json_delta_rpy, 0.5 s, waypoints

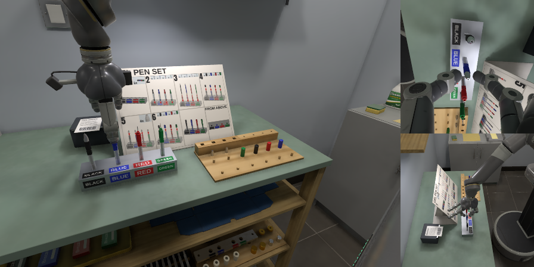R 680 81 147, 9 -2 -100, 97 -23 9, 20, tips 0 -22 176, 30 125 157, 0 21 178, -30 125 157. Camera 169 194 389, 69 -56 -46, -62 -79 3

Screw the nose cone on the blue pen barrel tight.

{"arm": {"position": {"x": 0.7, "y": -0.6, "z": -0.1}, "rotation": {"roll": 0.1, "pitch": 0.0, "yaw": 59.8}, "thumb": {"thumb_x": 0.0, "thumb_y": -1.6, "thumb_z": 0.0}, "index": {"index_x": 0.0, "index_y": -0.9, "index_z": 0.9}, "middle": {"middle_x": 0.0, "middle_y": -0.4, "middle_z": -0.8}, "ring": {"ring_x": 0.0, "ring_y": 0.6, "ring_z": 0.2}}}
